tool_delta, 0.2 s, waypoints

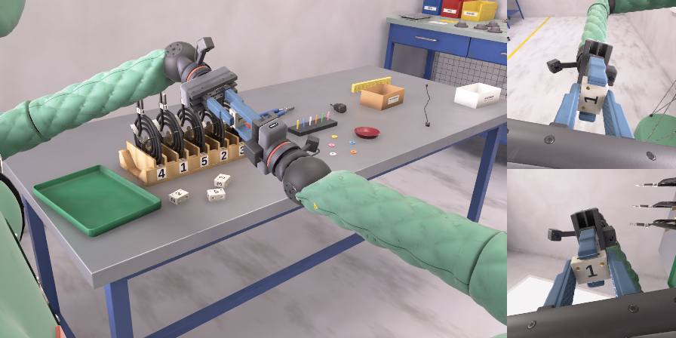R -23 321 911, -61 -32 72, -1 92 40, 39. L -25 320 914, 62 31 -72, -79 24 -57, 29. Camera 590, 1 43 90, 100 -2 0

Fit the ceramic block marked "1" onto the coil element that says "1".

R500500500500500500490 L500500500500500500515
